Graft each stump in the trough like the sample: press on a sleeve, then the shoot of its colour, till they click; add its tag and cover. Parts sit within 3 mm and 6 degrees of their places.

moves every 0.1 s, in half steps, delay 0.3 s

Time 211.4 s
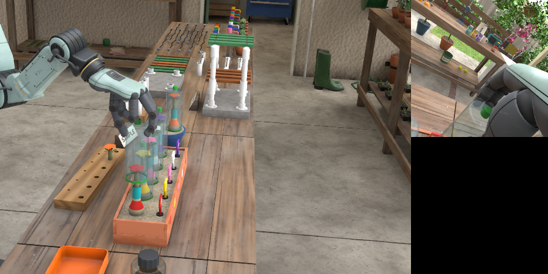C522 R467629580523597492591476467051t519520649i530590650m508590650r487551568e369627638

R500564500
R500552500
R500528500
hold
hold
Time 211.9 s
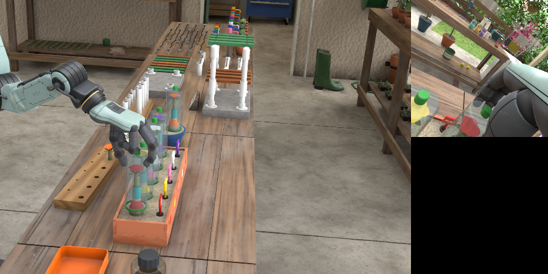C522 R467651579523597492591476467051t519520649i530590650m508590650r487551568e363631643

hold
Rt501509499i500495499m500496499
Rt500503500i500498500m500499500
Rt500499500i500501500m500501500
hold
Rt500499500i500501500m500501500
Rm500501500
Rt500497500i500503500m500503500
Rt500494500i500507500m500507500r500499503
Rr500498507
Rt500498500i500503500r500497508
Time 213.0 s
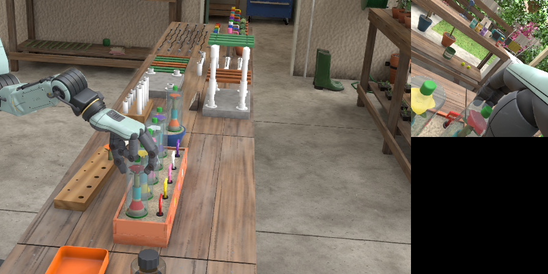C522 R467655579523597492591475467055t519518649i531593650m508592650r487551568e362632644

R500496500m500501500r500499507
R498476500r500500505
R496452499500502500500r500500503
R478430492500512500500
R460418484500522500500r500500501
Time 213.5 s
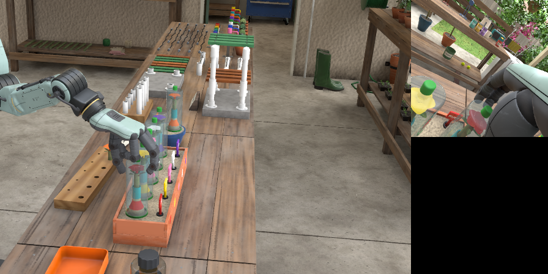C522 R467655579523597492591475467067t519513649i531599650m508599650r487548576e362632644

R447426480500530500500
R445444479500532500500t500498500i500502500m500502500
R456472482498524500500t500495500i500505500m500505500
R471492489498516500500t500494500i500507500m500506500
R487500495m500505500
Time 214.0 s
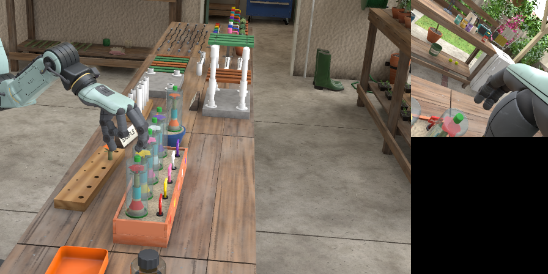C522 R461638577523597489586475456066t519513649i531599650m508599650r487549579e362631643

hold
hold
hold
hold
hold
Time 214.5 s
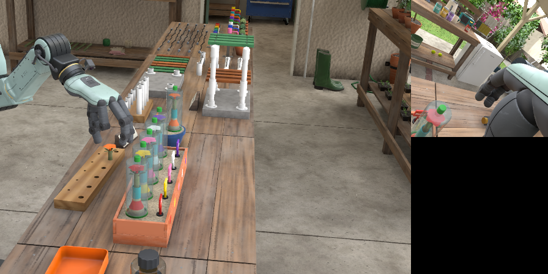C522 R452633573521597485578474443079t519507649i531606650m508606650r487549580e360632644

hold
hold
hold
hold
hold
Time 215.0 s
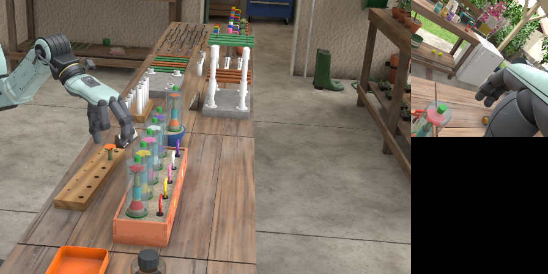C522 R452633573521597485578474443079t519507649i531606650m508606650r487549580e360632644

hold
hold
hold
hold
hold
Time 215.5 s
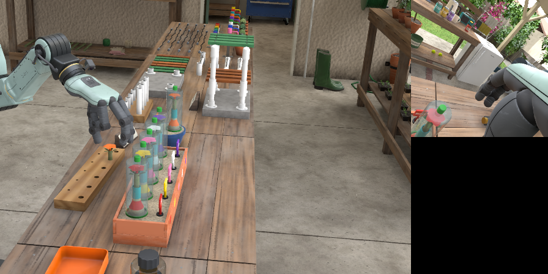C522 R452633573521597485578474443079t519507649i531606650m508606650r487549580e360632644

done
